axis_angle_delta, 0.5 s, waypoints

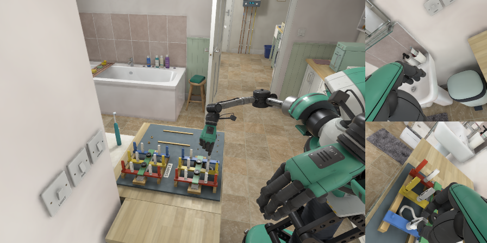R 488 -248 104, 4 2 -100, 34 94 3, 1, tips 15 37 123, 16 60 125, 6 45 63, -10 43 56, -22 42 51. L 472 346 483, 0 0 -100, -100 0 0, 96, tips 15 12 123, 21 -106 124, 4 -106 125, -13 -107 122, -28 -104 102. Base. Camera 707 603 831, -8 -84 -53, -100 9 1

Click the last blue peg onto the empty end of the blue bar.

right position: -0.5 -6.0 5.5; rotation: -0.01 0.08 -1.00 7.2; gripper: 0.9; thumb: 0.0 -0.8 0.1; index: -0.1 0.4 0.0; middle: 0.0 -0.2 0.8; ring: 0.0 -0.3 0.8; little: 0.1 -0.2 0.5
left position: 0.0 0.0 0.0
base: 0.0 0.0 0.0
